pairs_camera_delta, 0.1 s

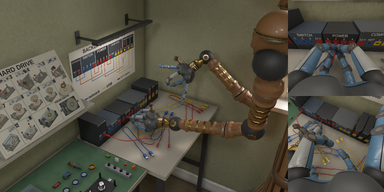R 153 -67 1731, -74 56 36, 52 13 85, 24, tips 0 -22 163, 144 0 160, 0 22 163, -145 0 159. L -65 138 1710, -86 -6 51, 22 -94 26, 0, tips 0 11 178, 14 -1 178, -1 -8 178, -7 1 179. Base. Camera 1011, 0 -87 -49

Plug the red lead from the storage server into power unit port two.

R: position x=+0 y=+0 z=+0 grip=+1 thumb thumb_x=+0 thumb_y=+0 thumb_z=+0 index index_x=+3 index_y=+0 index_z=-3 middle middle_x=+0 middle_y=+0 middle_z=+0 ring ring_x=-2 ring_y=+0 ring_z=-2 | L: position x=-3 y=-2 z=+3 rotation rx=-0.1 ry=-0.2 rz=+0.4 thumb thumb_x=+0 thumb_y=-11 thumb_z=-7 index index_x=-18 index_y=+1 index_z=-11 middle middle_x=+1 middle_y=+18 middle_z=-12 ring ring_x=+20 ring_y=-1 ring_z=-13
